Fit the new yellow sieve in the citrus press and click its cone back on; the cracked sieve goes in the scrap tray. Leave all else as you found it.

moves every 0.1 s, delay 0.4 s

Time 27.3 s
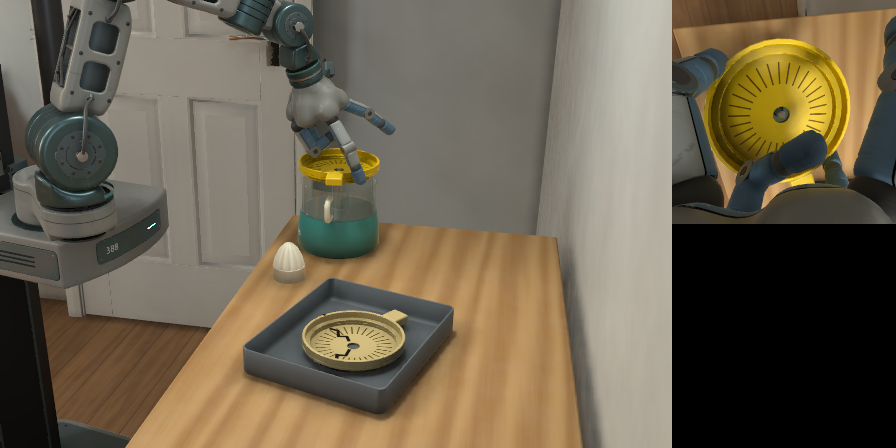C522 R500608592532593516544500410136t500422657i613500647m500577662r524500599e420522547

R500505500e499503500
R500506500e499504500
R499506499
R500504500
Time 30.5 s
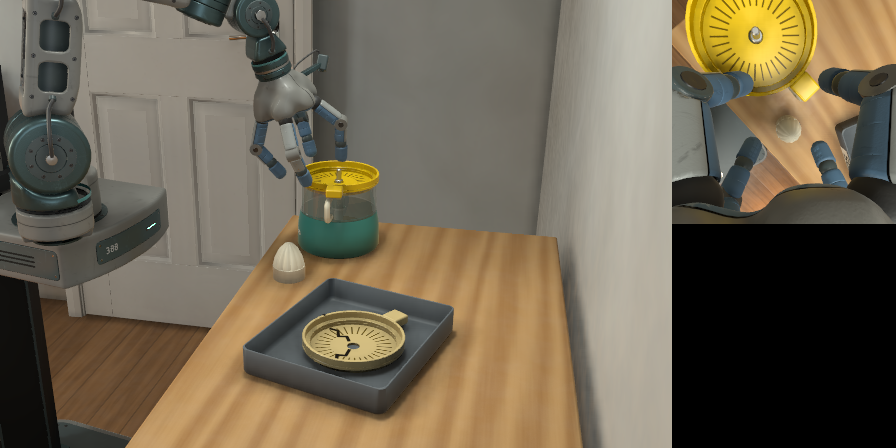C522 R486603570531594511488516402088t500448658i554500657m500555658r451500657e402519536

R488526481503514502500
R490528486502511501500
R494523491501507501500
R497517496
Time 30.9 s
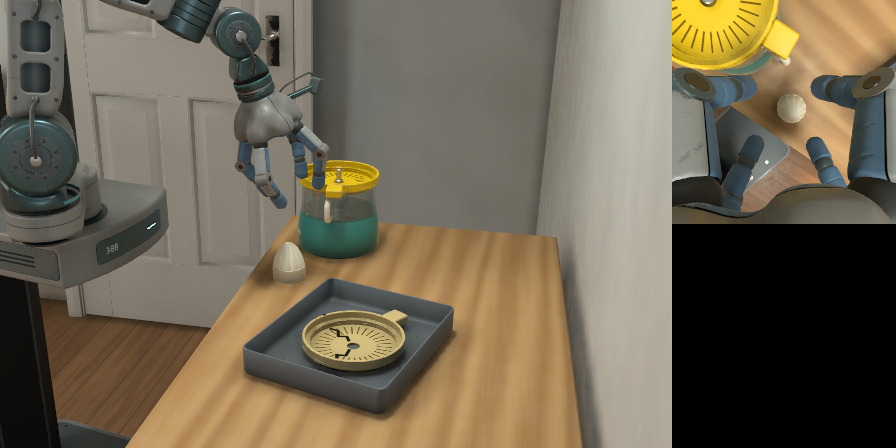C522 R479610560531595509463520409072t500454657i544500656m500546657r458500656e397519534

R500509499i501500500m500501500
R500503500500500500500
hold
hold
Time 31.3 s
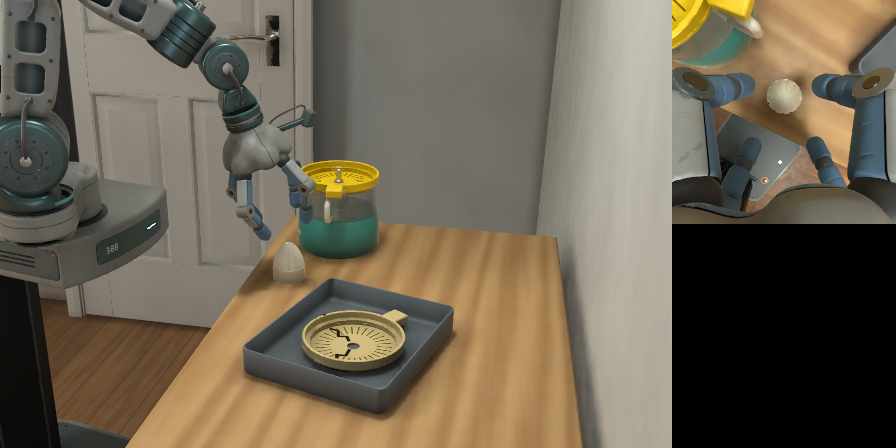C522 R476621556530595508453522415080t500450658i549500658m500549658r450500657e398519535

R503508501t500505500i495500500m500495500r505500500
R506517502
R507525502t500505500i495500500m500495500
R506528502t500505500i495500500m500495500r505500500
R504529501t500505500i495500500m500494500r504500500e518508506
